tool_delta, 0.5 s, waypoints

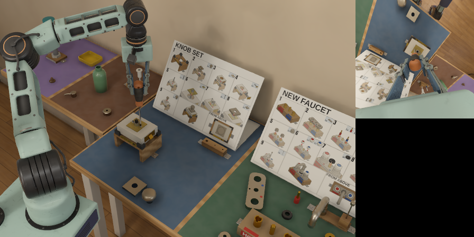R -125 867 1135, -2 100 0, -99 -2 -16, 31. Base. Camera 1963, 1 66 75, 100 -1 0

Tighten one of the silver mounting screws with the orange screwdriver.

R494500503500500634469
